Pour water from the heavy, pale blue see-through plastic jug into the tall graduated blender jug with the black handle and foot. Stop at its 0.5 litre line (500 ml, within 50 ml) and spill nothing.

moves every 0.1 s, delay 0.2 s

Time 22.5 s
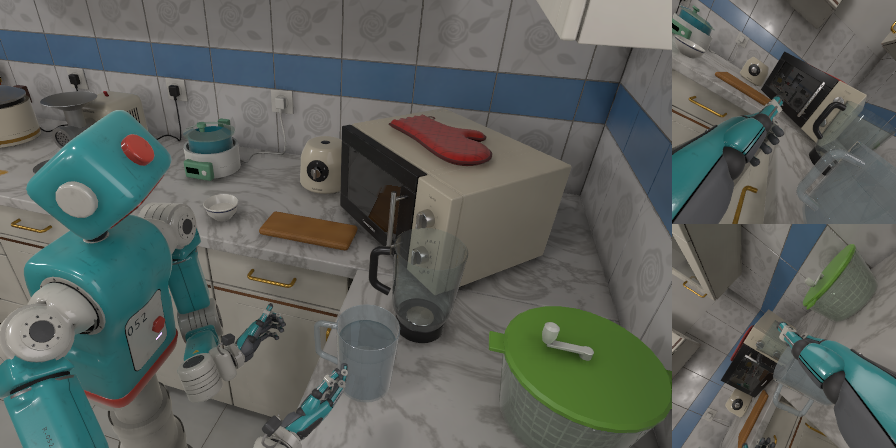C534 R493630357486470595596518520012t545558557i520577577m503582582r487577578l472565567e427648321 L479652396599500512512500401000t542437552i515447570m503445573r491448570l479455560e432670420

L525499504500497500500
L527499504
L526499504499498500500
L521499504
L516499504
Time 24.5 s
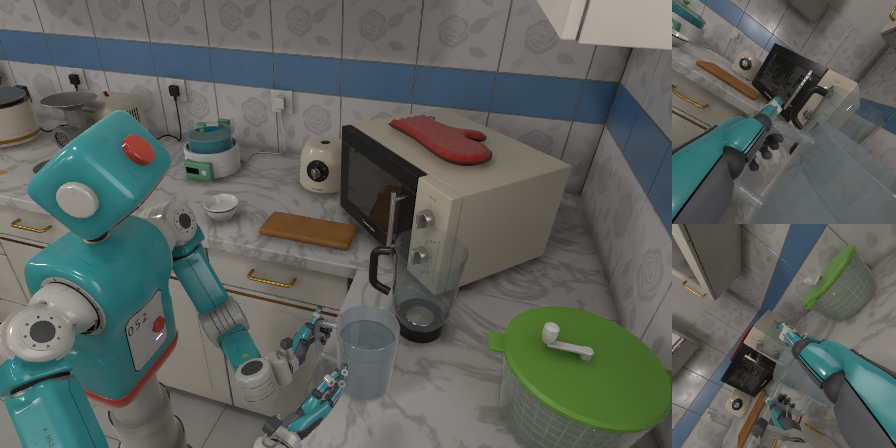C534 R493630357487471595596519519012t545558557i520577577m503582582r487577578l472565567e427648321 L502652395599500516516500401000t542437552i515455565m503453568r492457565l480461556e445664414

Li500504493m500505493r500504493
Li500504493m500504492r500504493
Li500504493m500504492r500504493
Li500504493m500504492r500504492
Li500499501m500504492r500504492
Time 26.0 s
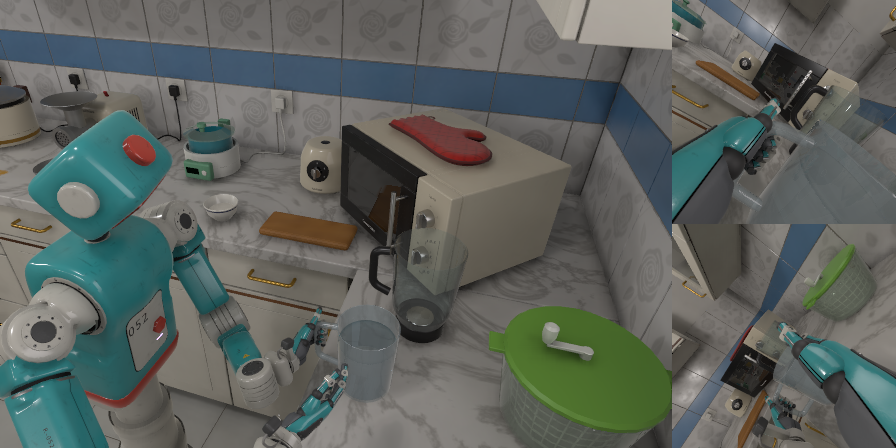C534 R493630356487471595596519519012t545558557i520577577m503582582r487577578l472565567e427648321 L502652395599500516516500401000t538435552i515467547m503468546r492469544l480465554e446664414

Lm500499496r500500497
L498499501i500500497m500499496l500501498
L498497501i500500497r500499497l500501498e505497500
L499495501i500500497m500499497l500501498
L499492501i501500497m500499497r500499497l500501498
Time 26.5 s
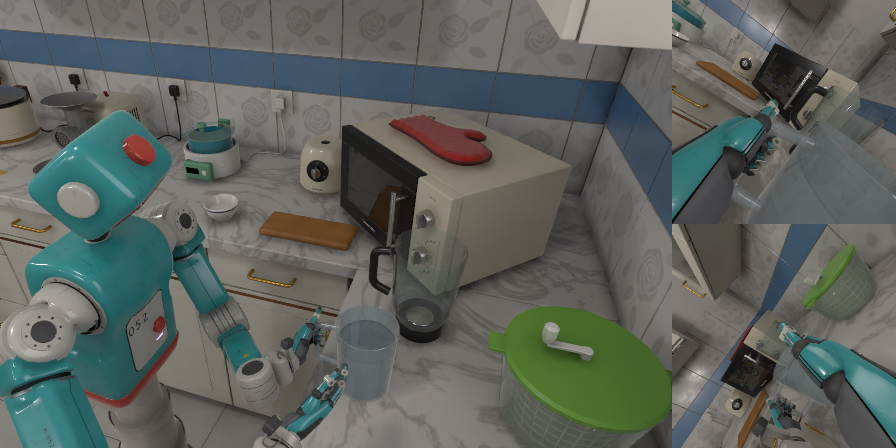C534 R493630357487471595596519519012t545558557i520577577m503582582r487577578l472565567e427648321 L502652395599500516516500401000t536434551i515469544m503469541r492470541l481466551e445664414

L499490501500500500500i501499497m500499497
L499488501i500499497m500499497r500499497l500501498
L498488501i500499497m500499497
L497488501i500499497l500501498
L497488501i500499497m500498497r500499497
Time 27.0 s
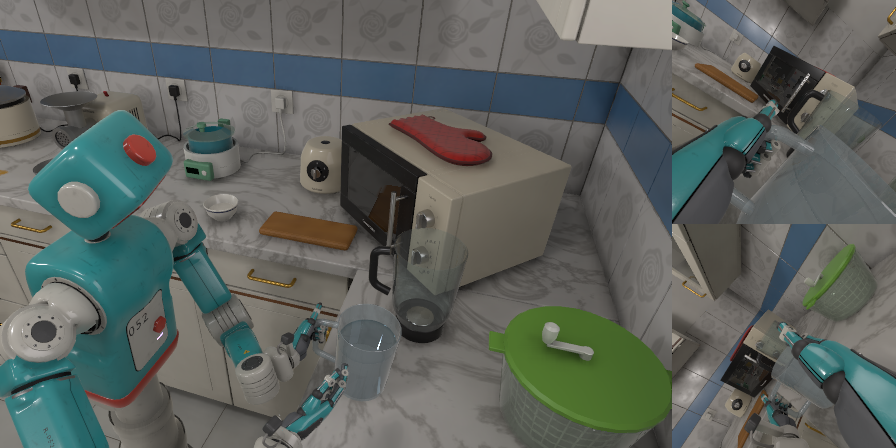C534 R493630357487471595596519519012t545558557i520577577m503582582r487577578l472565567e427648321 L502648395599500516516500401000t536434551i515470541m503470538r492470539l481467549e447663414

L498488501i500499497l500501498
L499488501
R499499502 L499488502r500499498l500501498
R500499503 L498486503i501498497r500499498
R501499506 L498484505500499499500r500499498l500501498
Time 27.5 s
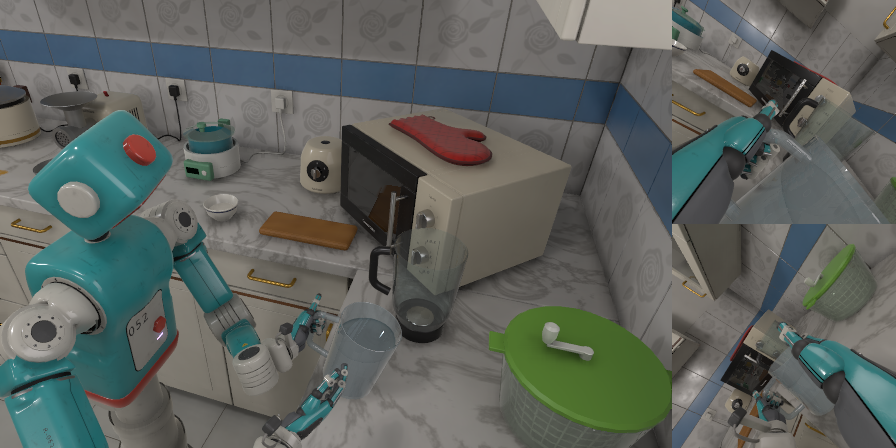C534 R493630357487471595596519519012t545558557i520577577m503582582r487577578l472565567e427648321 L502643395599500516516500401000t536434551i514472540m503471535r492471536l481468546e449662414

R503499510500501500500 L498480507r500499498
R506500514 L498478509500499499500r500499498l500500498
R509500517501502501500 L497476511501498498500
R511500519 L497476512501498498500r499499498l500500498e505496498
R512500521501503501500 L497475512501498499500e504496497
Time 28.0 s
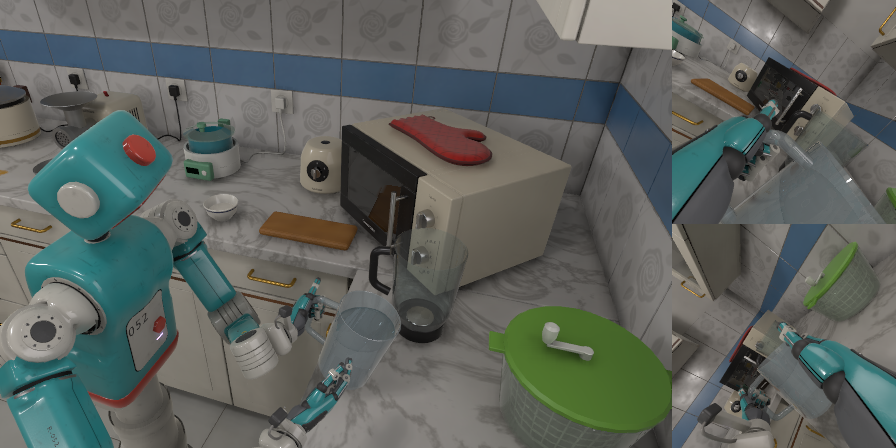C534 R495630360487470595596519519012t545558557i520577577m503582582r487577578l472565567e429648322 L502635397598501517517502402000t536434551i515473539m503471535r492472534l481469544e451660414

R512500521501503501500 L497475512501498499500l500500498
R511499520501503501500 L497475512500498498500r500498498
R511499520501502501500 L497476512500498498500e507494497
R511500520501502501500 L497477511501498498500l500500498
R511500521501502501500 L497477511501497499500r500498498
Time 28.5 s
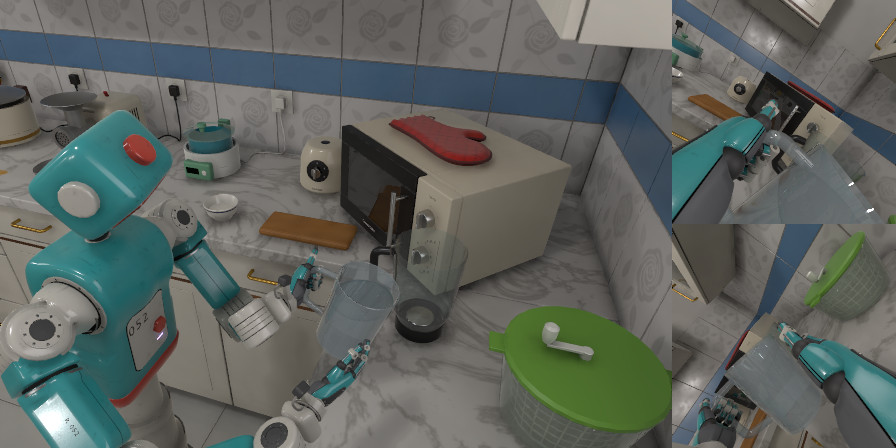C534 R502630370492468594597520515012t545558557i520577577m503582582r487577578l472565567e434648328 L501623403598500521521505402000t536434551i515473539m503471534r491472534l481469542e454658413

R512500521502503501500 L497476512
R512500520502503501500 L497476512500498498500
R510499519501503501500 L497476511501498498500r500498498
R508499517500502501500 L497478510501498499500
R507499514500502501500 L497482508501498499500
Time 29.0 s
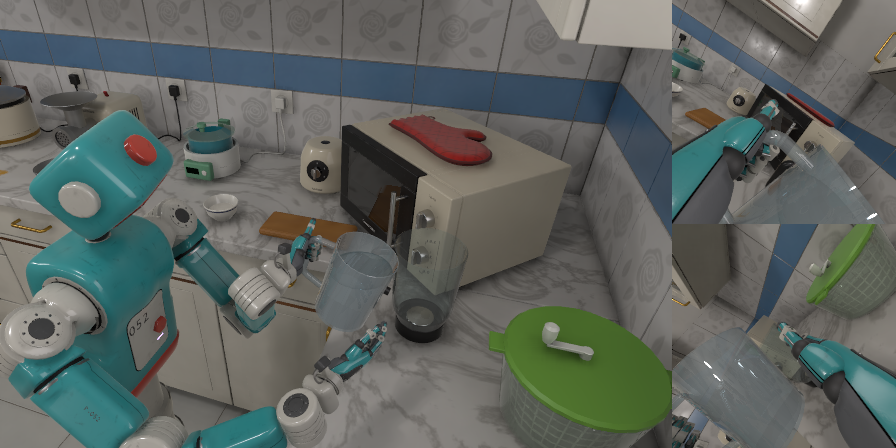C534 R510630381497465594597522511012t545558557i520577577m503582582r487577578l472565567e440648337 L500611409597499525525507403000t536434551i515473539m503471534r492472533l481469541e458654412

R504499510501501501500 L497486506r500498498
R501499506 L497490504
R499499502 L498494502
R498499500500501500500 Ll500500498
hold
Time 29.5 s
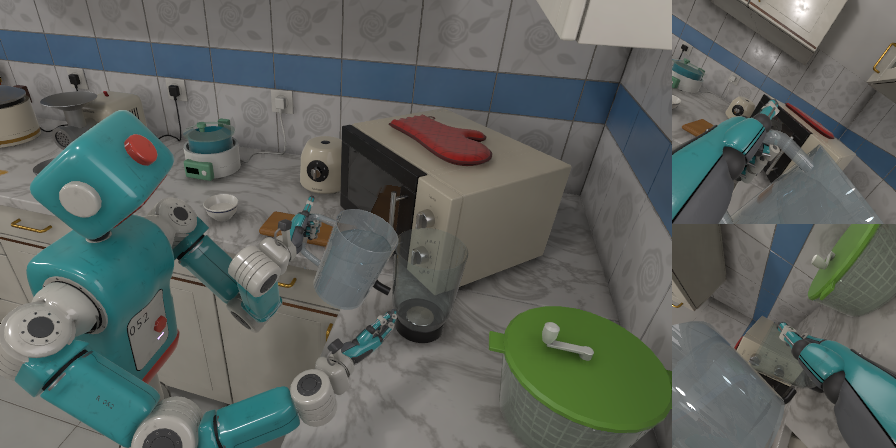C534 R514631388500464593597523509012t545558557i520577577m503582582r487577578l472565567e443646343 L499603413596498527527510404000t536434551i515473539m503471534r492472532l481469541e462651412

hold
hold
Lr499498498
R497499499
R496498498
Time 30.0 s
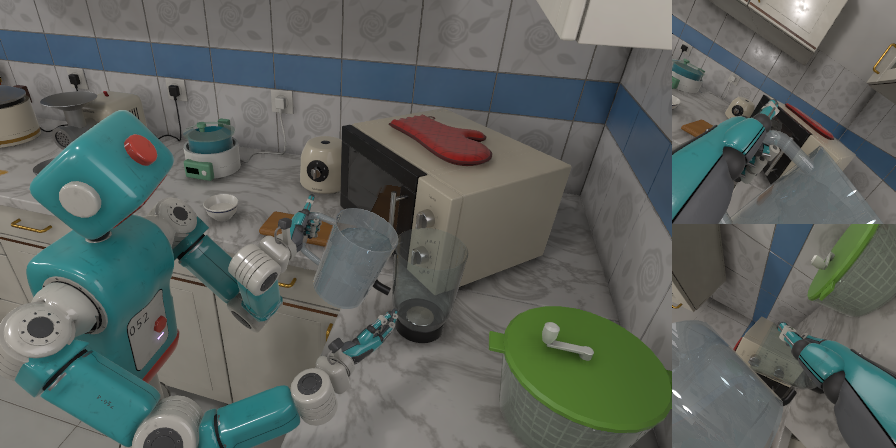C534 R514631388500464593597523508012t545558557i520577577m503582582r487577578l472565567e443646343 L499603413596498527527510404000t536434551i515473539m503471534r492472532l481470540e462650412

R496498498
hold
hold
hold
hold
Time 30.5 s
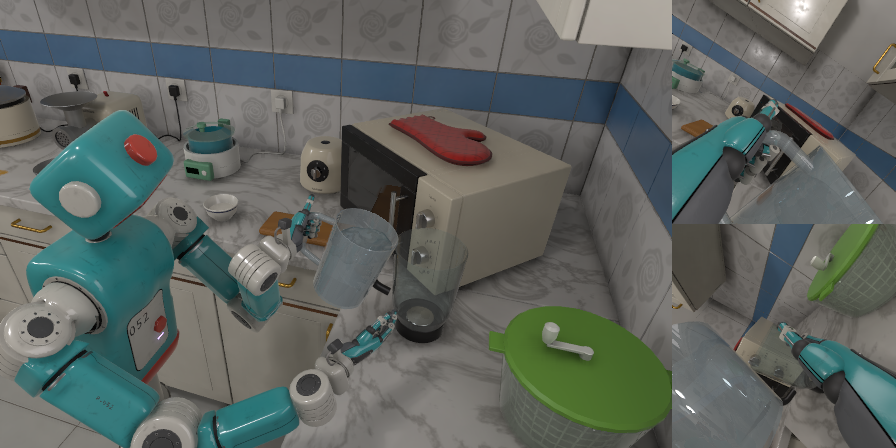C534 R514631387500464593597523508012t545558557i520577577m503582582r487577578l472565567e443646342 L499603413596498527527510404000t536434551i515473539m503472534r491472532l481470540e462650412

hold
hold
hold
hold
hold
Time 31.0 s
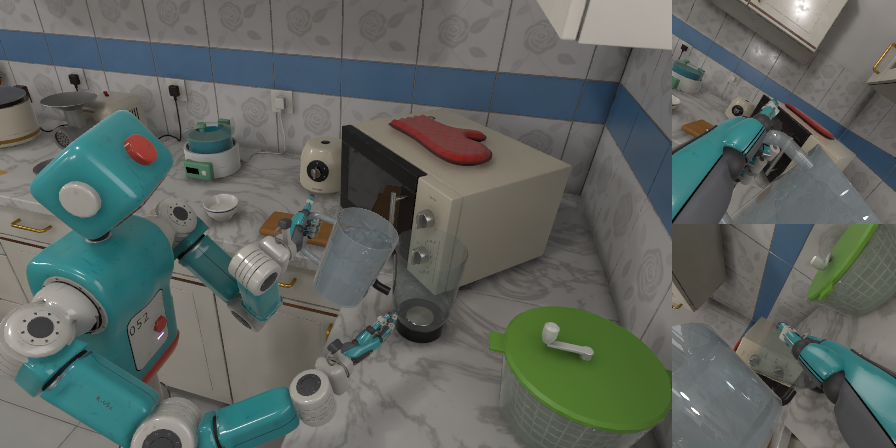C534 R514631387500464593597523508012t545558557i520577577m503582582r487577578l472565567e443646342 L499603413596498527527510404000t536434551i515473539m503472534r491472532l481470540e462650412

hold
hold
hold
hold
hold
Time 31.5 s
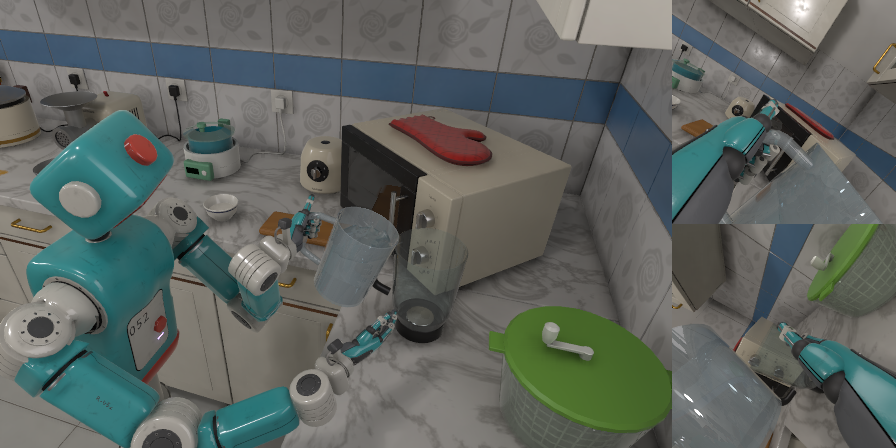C534 R514631387500464593597523508012t545558557i520577577m503582582r487577578l472565567e443646342 L499603413596498527527510404000t536434551i515473539m503472534r491472531l481470540e462650412

hold
Lr500498499
hold
hold
R495498503500501500500
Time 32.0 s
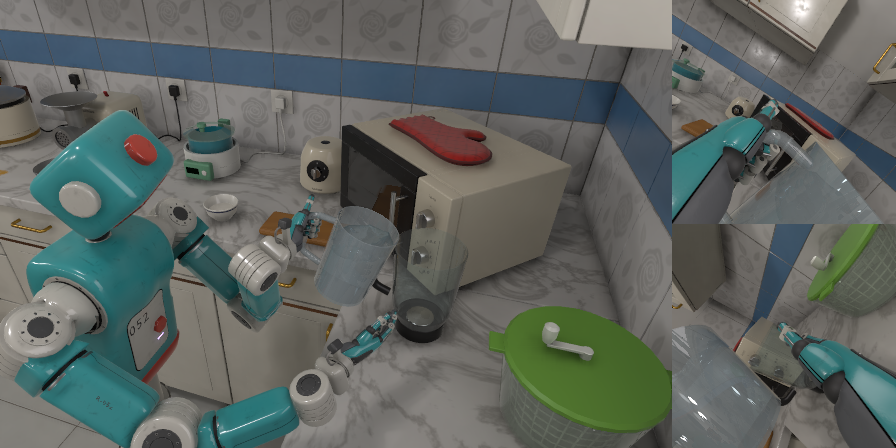C534 R514631387500464593597523508012t545558557i520577577m503582582r487577578l472565567e443646342 L499603413596498527527510404000t536434551i515473539m504471534r492472531l481470540e462650412

R493498508499502501500
R489497515498503502500e498499493 Ll500500498
R486496521497505502500
R485496521498505502500
R486496519499504501500
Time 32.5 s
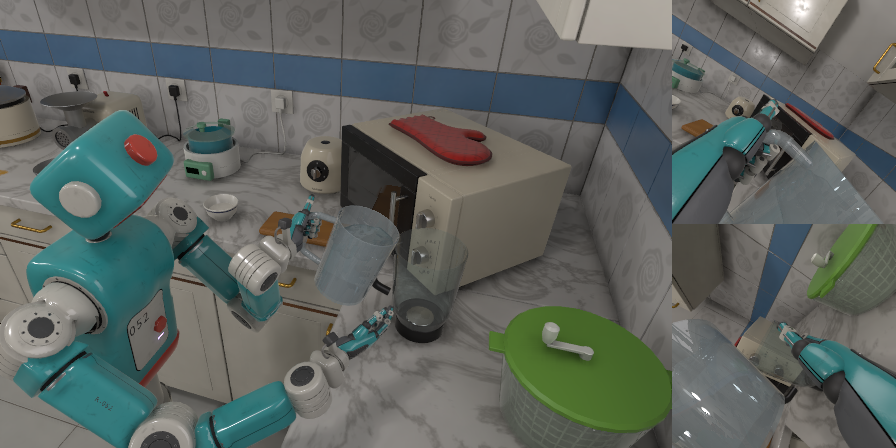C534 R512630391503466594597525506012t545558557i520577577m503582582r487577578l472565567e442647340 L499603413596498527527510404000t536434551i515473539m504472534r492472531l481470540e462650412

R489496515
R491496512
R492496509
R492496507
R492496506
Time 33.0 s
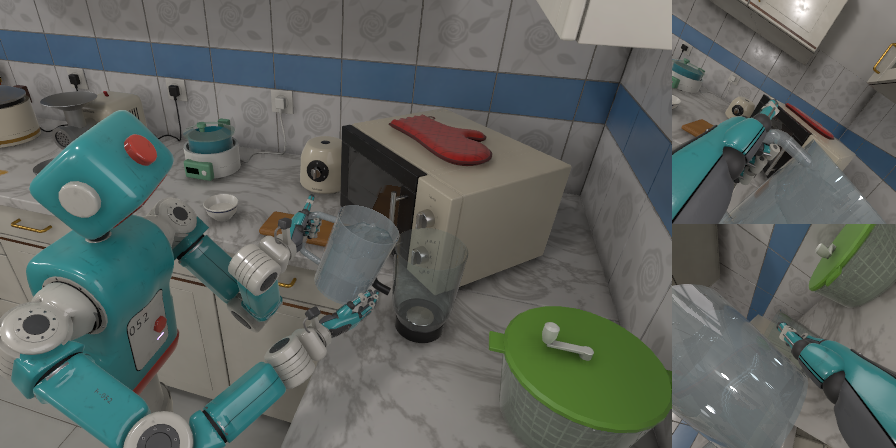C534 R507629400509468594596527500012t545558557i520577577m503582582r487577578l472565567e444641335 L499603413596498527527510404000t536434551i515472539m504471534r492473531l481471539e462650412

R492496504
R493497503
hold
hold
Ll500500498
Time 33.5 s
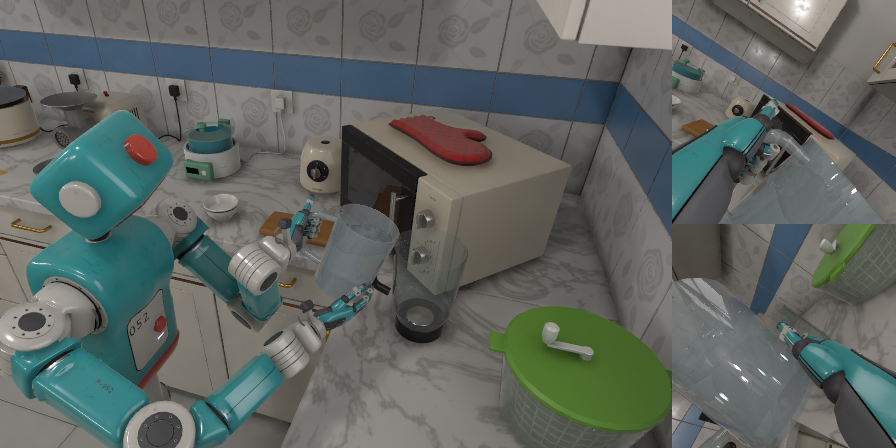C534 R505628402510468594596527499012t545558557i520577577m503582582r488578578l472565567e445635333 L499603413596498527527510404000t536434551i515473539m504471534r492473531l481471539e462650412

hold
hold
hold
R496497501
R495497502r500499500
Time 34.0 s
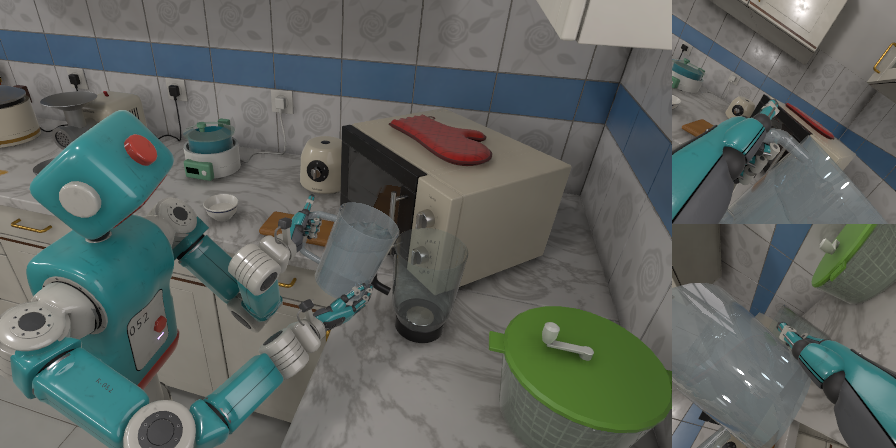C534 R505628402509468594596527499012t545558557i520577577m503582582r488578578l472565567e445635333 L499603413596498527527510404000t536434551i515472540m504471534r492473531l481471538e462650412

hold
hold
hold
hold
hold
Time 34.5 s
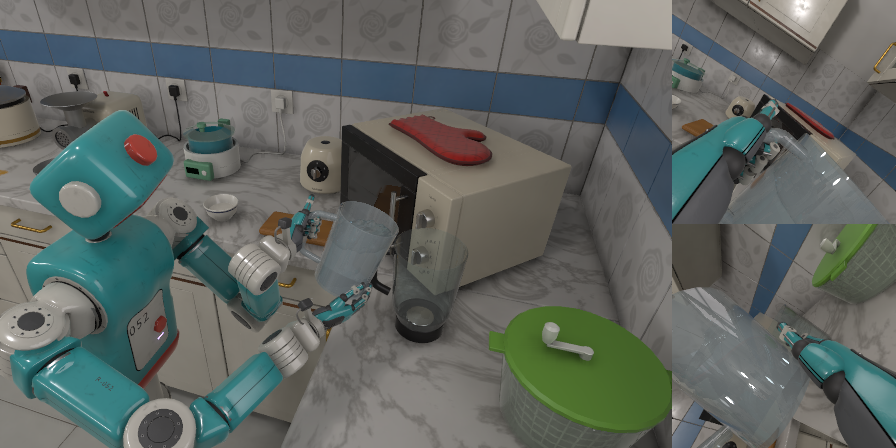C534 R505628402510468594596527499012t545558557i520577577m503582582r488578578l472565567e446634333 L499603413596499527527509404000t536434551i515472540m504471534r492473531l481471538e462650412

hold
hold
hold
hold
hold
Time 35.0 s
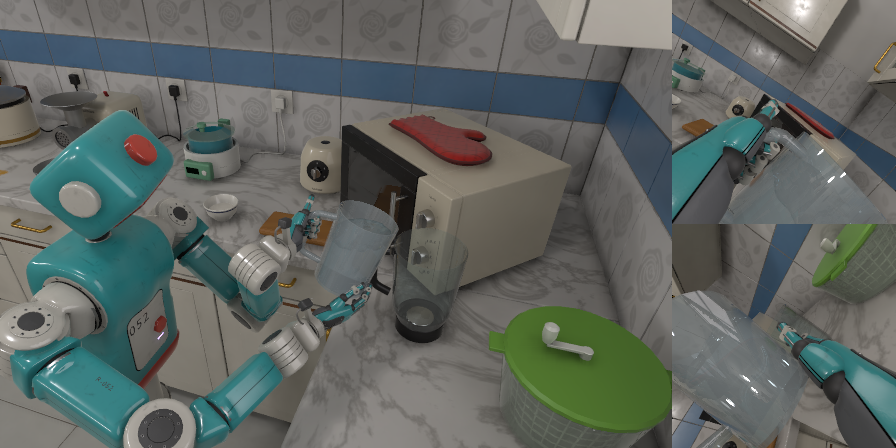C534 R505628402509468594596527499012t545558557i520577577m503582582r488578578l472565567e446634333 L499603413596498527527509404000t536434551i515472540m504471534r492473531l481471538e462650412

hold
hold
hold
hold
hold
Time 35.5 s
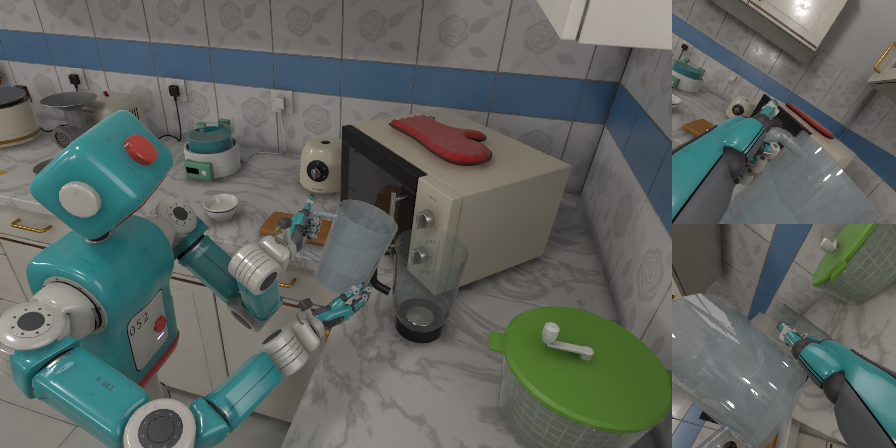C534 R504628402509468594596527499012t545558557i520577577m503582582r488577578l472565567e446634333 L499603413596498527527509404000t536434551i515472540m504471534r492473531l481472538e462650412

hold
hold
hold
hold
hold
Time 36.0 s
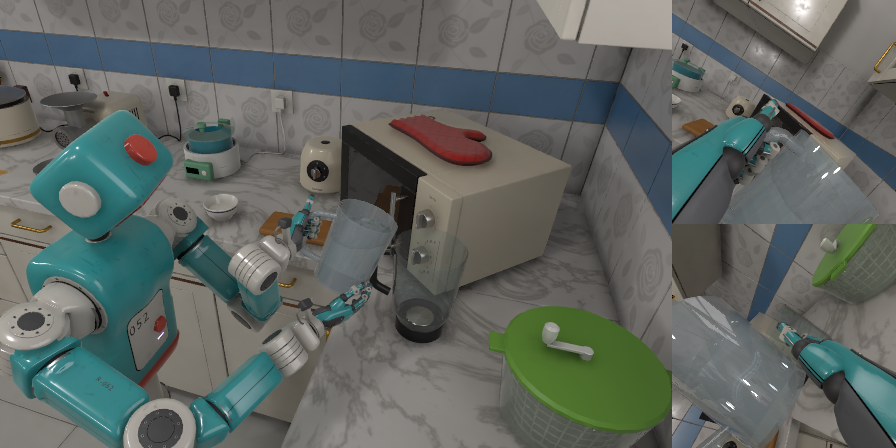C534 R504628402509468594596527499012t545558557i520577577m503582582r488577578l472565567e446634333 L499603413596498527527509404000t536434551i515472539m504471534r492473531l481472538e462650412

hold
hold
hold
hold
hold
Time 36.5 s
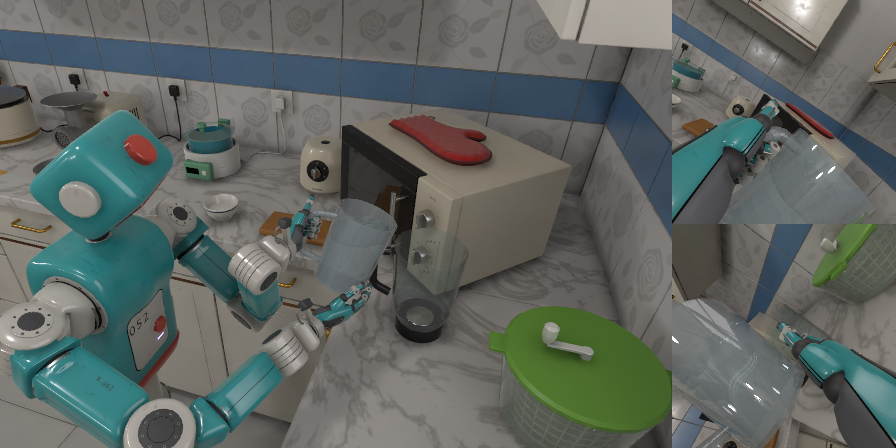C534 R504628402509468594596527499012t545558557i520577577m503582582r488577578l472565567e446634333 L499603413596498527527509404000t536434551i515472540m504471534r492473531l481472538e462650412

hold
hold
hold
hold
hold
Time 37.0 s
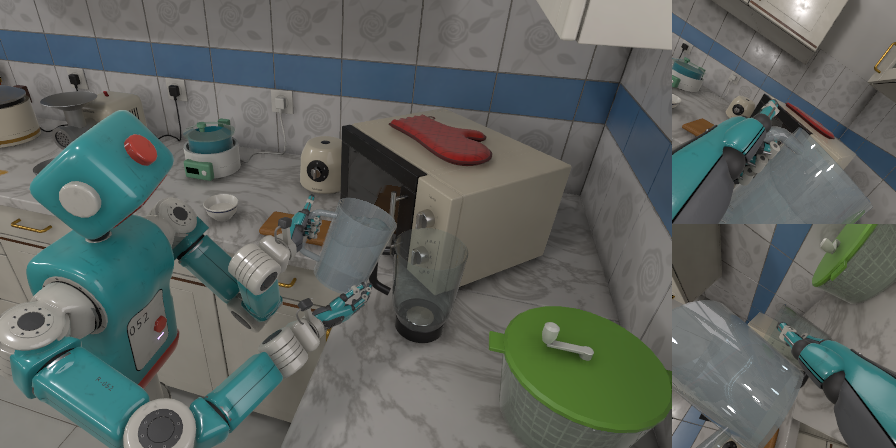C534 R504628402509468594596527499012t545558557i520577577m503582582r488577578l472565567e446634333 L499603413596498527527509404000t536434551i515472539m504471534r492473531l481472538e462650412

hold
hold
hold
hold
hold
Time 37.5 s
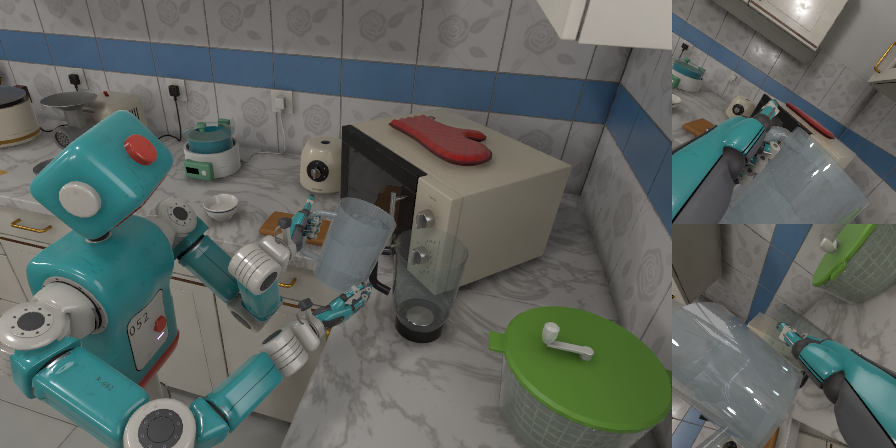C534 R504628402509468594596527499012t545558557i520577577m503582582r488577578l472565567e446634333 L499603413596498527527509404000t536434551i515472540m504471534r492473530l481472538e462650412

hold
hold
hold
hold
hold
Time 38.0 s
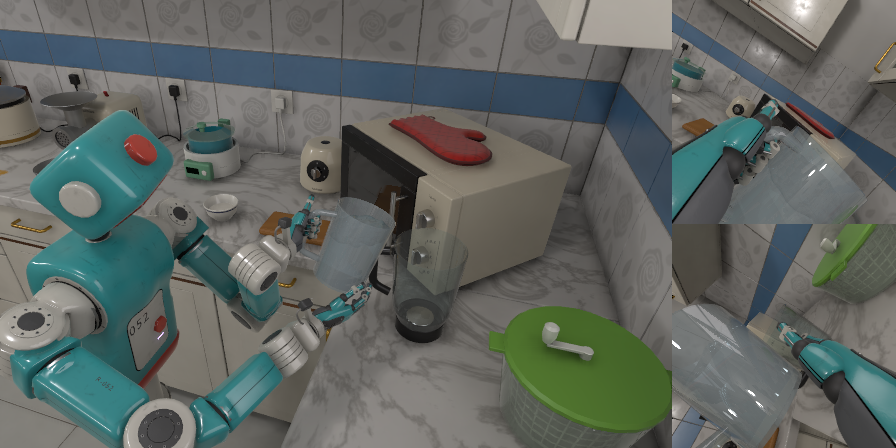C534 R504628402509468594596527499012t545558557i520577577m503582582r488577578l472565567e446634333 L499603413596498527527509404000t536434551i515471540m504471534r492473530l481472538e462650412

R498498500
R500498500499499500500
R502496504499496499500
R504498503499493500500
R506502503498491502500
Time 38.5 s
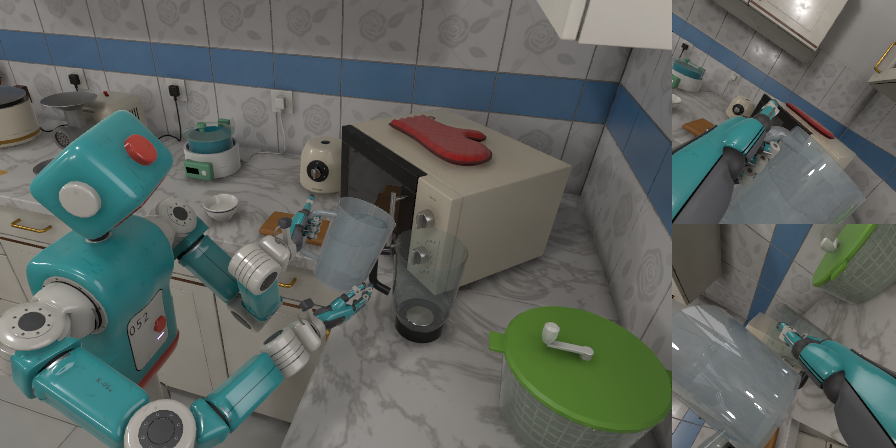C534 R505628402509468594596527500012t545558557i520577577m503582582r488577578l472565567e445636333 L499603413596498527527509404000t536434551i515472540m504471534r492473530l481472538e462650412

R505502506497488502500
R503500509498486502500
R501498509498487501500
R497497506499491500500
R494496502499496500500e504492500
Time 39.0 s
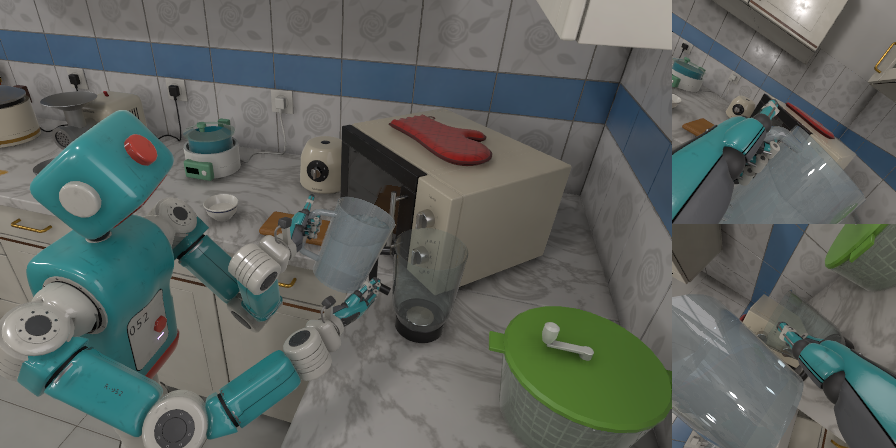C534 R509629405492472596594530517012t545558557i520577577m503582582r488577578l472565567e446643346 L499603413596499527527509404000t536434551i515472540m504471534r492473530l481472538e462650412

R492496500
R492497500500500500500
R493497500
R494498500
hold
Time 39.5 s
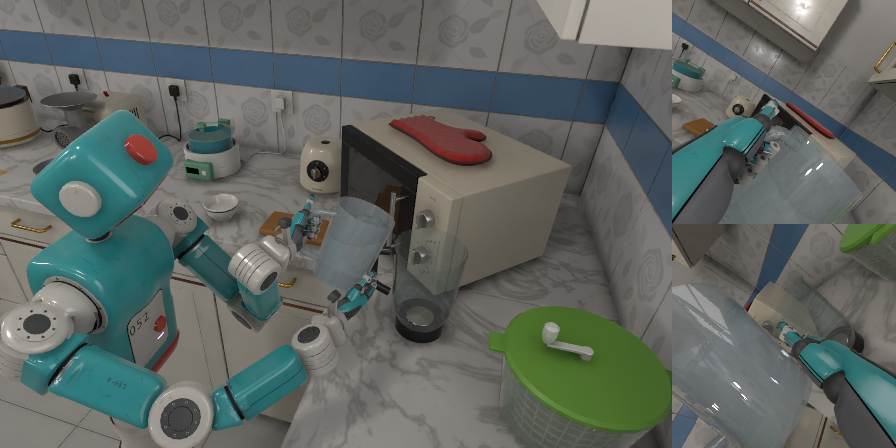C534 R507628407484473595592530524012t545558557i520577577m503582582r488577578l472565567e447641347 L499603413596498527527509404000t536434551i515471540m504471534r492473530l481472538e462650412

hold
hold
R497498499
hold
hold
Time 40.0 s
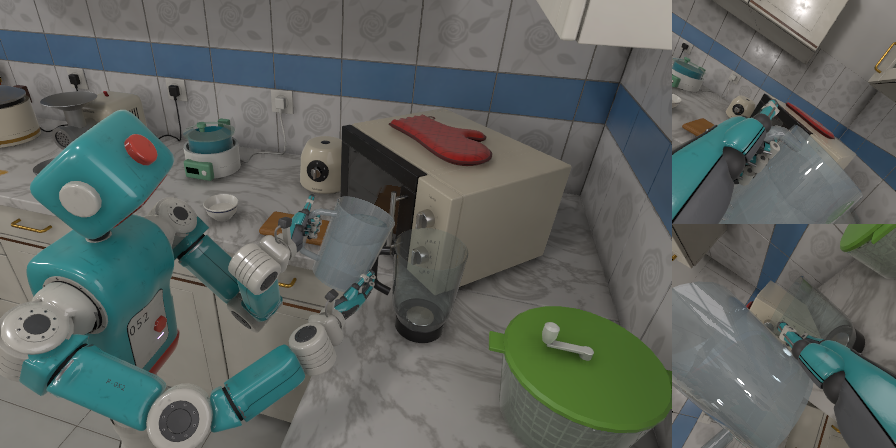C534 R506628408484473595592530524012t545558557i520577577m503582582r488577578l472565567e447641346 L499603414596498527527509404000t536434551i515471540m504471534r492473530l481472538e462650412

hold
hold
hold
hold
hold
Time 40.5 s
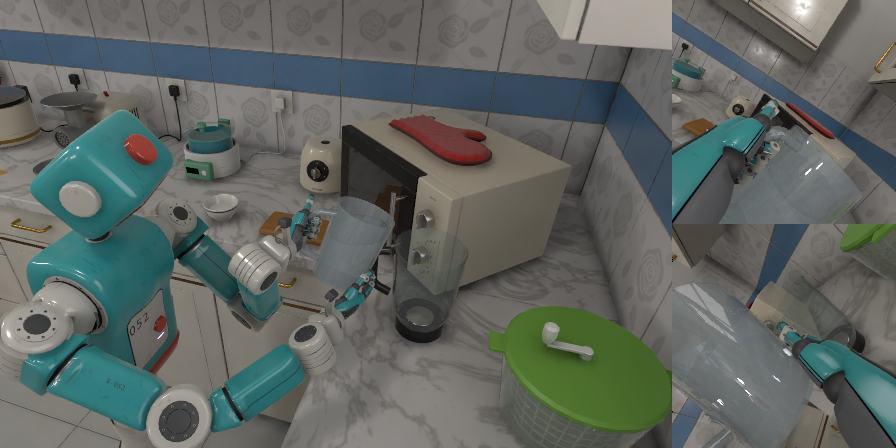C534 R506628407484473595592530524012t545558557i520577577m503582582r488577578l472565567e447641346 L499603414596498527527509404000t536434551i515471540m504471534r492473530l481472538e462650412

hold
hold
hold
hold
hold
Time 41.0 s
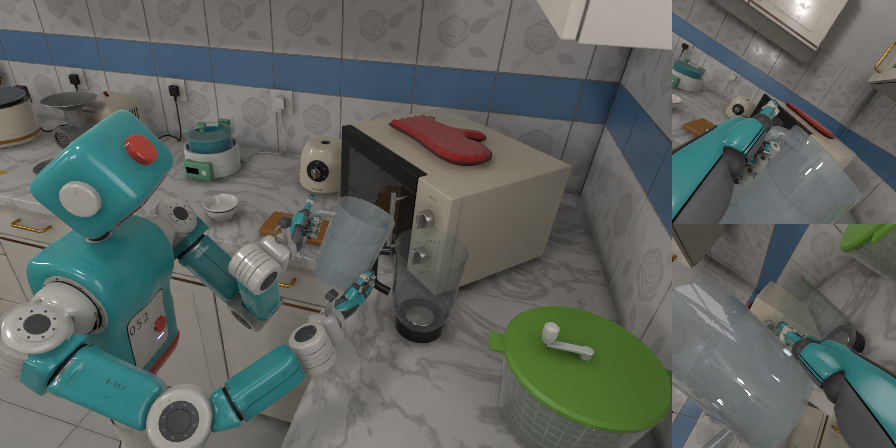C534 R506628407484473595592530524012t545558557i520577577m503582582r488577578l472565567e447641346 L499603414596498527527509404000t536434551i515472540m504471534r492473530l481472538e462650412

hold
hold
hold
hold
hold
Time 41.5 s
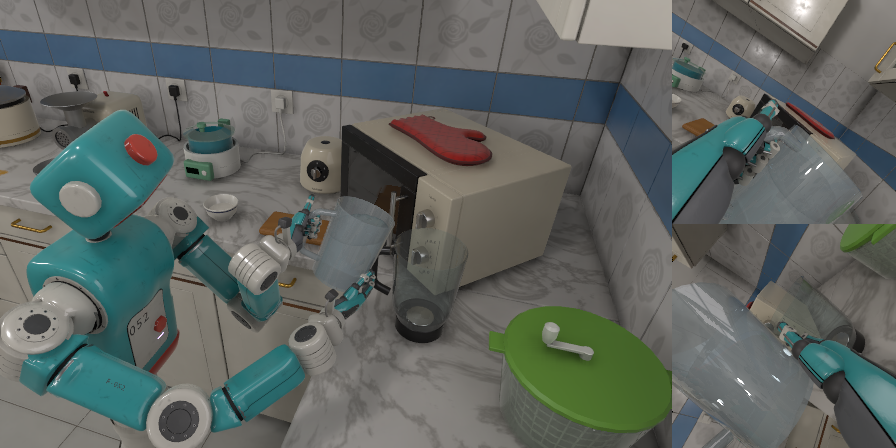C534 R506628407484473595592530524012t545558557i520577577m503582582r488577578l472565567e447641346 L499603414596498527527509404000t536434551i515472540m504471534r492473530l481472538e462650412

hold
hold
hold
hold
hold
